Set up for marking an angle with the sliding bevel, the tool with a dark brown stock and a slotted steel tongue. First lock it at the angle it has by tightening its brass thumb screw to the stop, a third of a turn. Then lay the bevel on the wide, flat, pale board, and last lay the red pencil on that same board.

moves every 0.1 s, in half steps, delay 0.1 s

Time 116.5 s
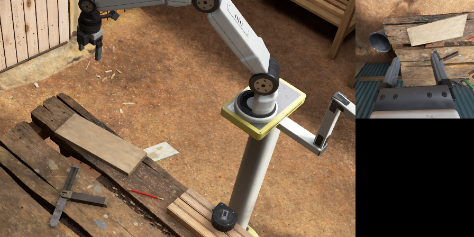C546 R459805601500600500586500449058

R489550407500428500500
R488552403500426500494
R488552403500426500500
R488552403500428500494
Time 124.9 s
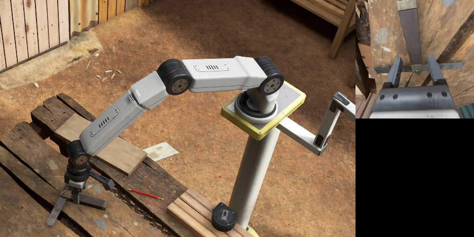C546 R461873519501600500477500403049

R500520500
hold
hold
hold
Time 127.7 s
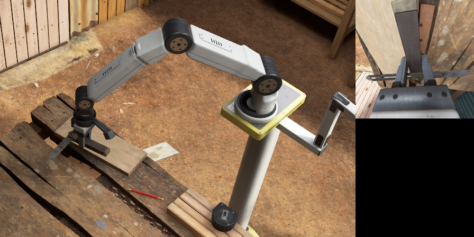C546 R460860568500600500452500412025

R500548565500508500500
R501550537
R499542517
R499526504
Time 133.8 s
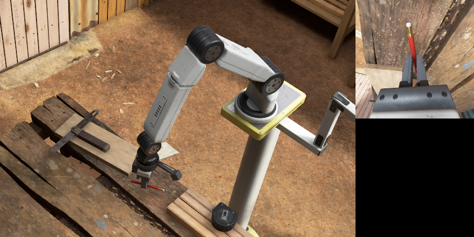C546 R509863532500600500472500404007

R452456588500514500500
R445474605500518500500
R443492610500522500500
R441504611500522500500
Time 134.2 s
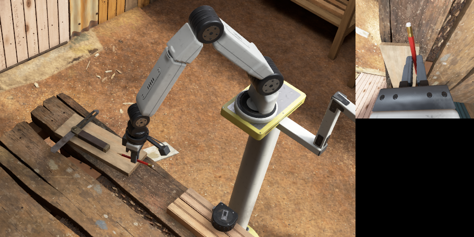C546 R498857552500600499460500408007

R442514609502522499500
R452536593503516501500
R463558570501510502500
R477562541
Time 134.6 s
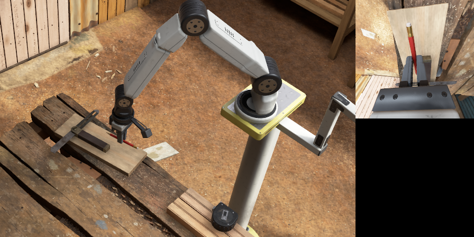C546 R488864572500600500450500414007

R490552520
R495534506
R500520500
R500508500
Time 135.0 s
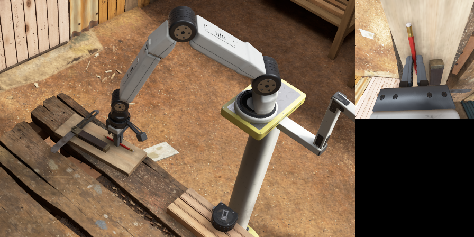C546 R486872574500600500449500414007

R500502500
hold
hold
R500500500500500500515
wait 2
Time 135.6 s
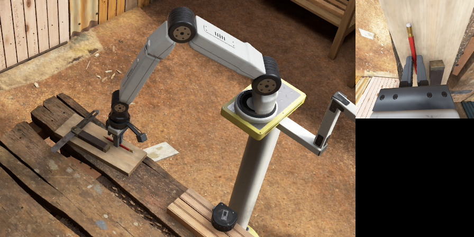C546 R486872574500600500449500414019

hold
R500490500
R500472500
R500450500500500500513
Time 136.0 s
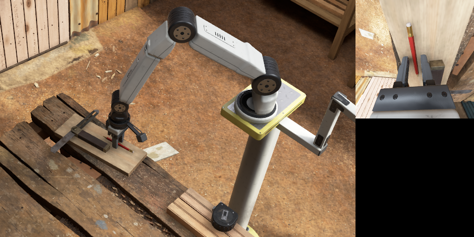C546 R486871574500600500449500414022

R500430500
R500416500500500500522
R500408500
R500414500500500500514
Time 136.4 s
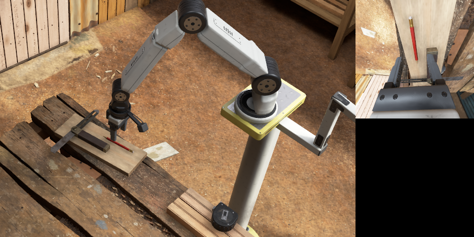C546 R486856574500600500449500414056

R500428500
R500454500
R500480500
hold
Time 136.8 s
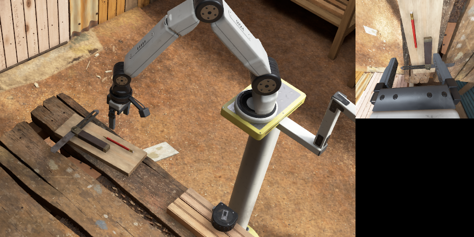C546 R486843574500600500449500414068

R500500500
hold
hold
hold
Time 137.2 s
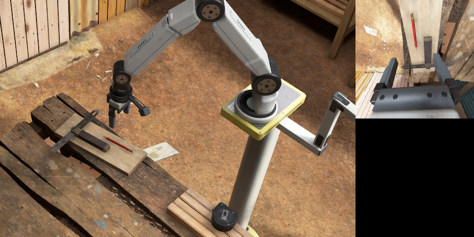C546 R486843574500600500449500414068

hold
hold
hold
hold
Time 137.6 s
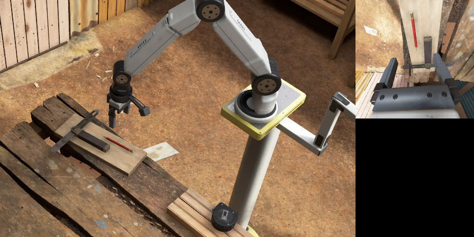C546 R486843574500600500449500414068

done
